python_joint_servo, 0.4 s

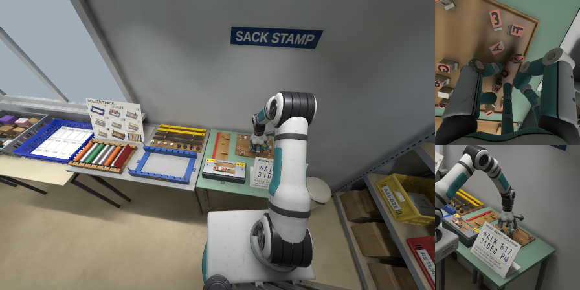R joints 8 47 94 -14 45 -129, 605 -113 57, -9 -15 -98, -67 74 -5, 28, tips 0 -29 147, 26 -9 109, 11 15 146, -11 15 147, -26 -8 108. Torso joints 731. Base. Camera 19 184 851, 62 -2 -78, -3 -100 0
arm.servo_j([0.132, 0.815, 1.633, -0.236, 0.780, -2.260])
arm.gripper.move(0.028)
arm.move_thumb(0.000, -0.029, 0.147)
arm.move_index(0.026, -0.009, 0.109)
arm.move_middle(0.011, 0.015, 0.146)
arm.move_ring(-0.011, 0.015, 0.147)
arm.move_little(-0.026, -0.008, 0.108)
torso.move(0.731)
base.move(0.000, 0.000, 0.000)

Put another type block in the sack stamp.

arm.servo_j([0.129, 0.862, 1.619, -0.243, 0.749, -2.247])
arm.move_middle(0.011, 0.015, 0.147)
